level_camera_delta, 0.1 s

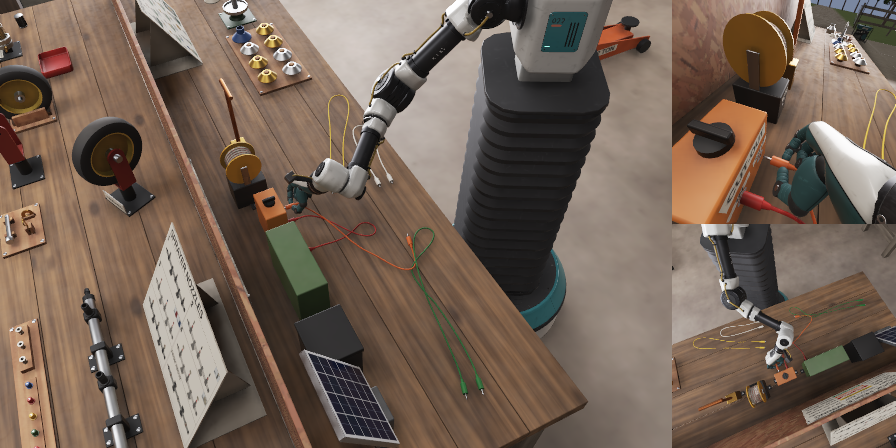R -193 1278 1104, -36 90 -23, -37 9 93, 2, tips 17 34 106, 18 57 108, 7 44 64, -10 43 57, -22 42 52. Base. Camera 1313, -4 78 63, 100 5 0

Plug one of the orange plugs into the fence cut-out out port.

R493500496500500500498t500503499i501496498m500500501r500500500l501499500 B500500500
